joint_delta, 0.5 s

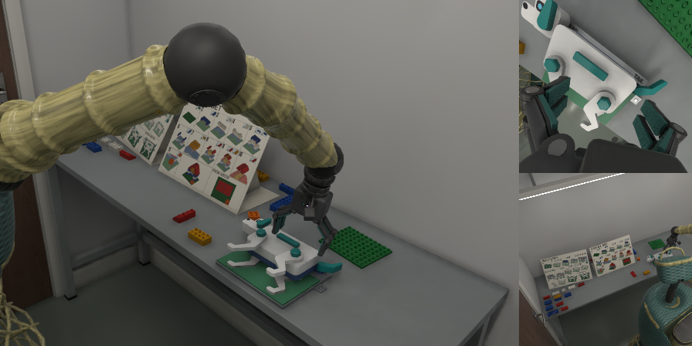R joints 161 59 -14 102 -50 -54 -11, 574 -638 107, -3 18 -98, 14 -97 -18, 112. Torso joints 634. Base. Camera -350 -1141 781, 75 51 -43, 58 -82 3

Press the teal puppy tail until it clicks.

R446521524496480527488500 B500500500
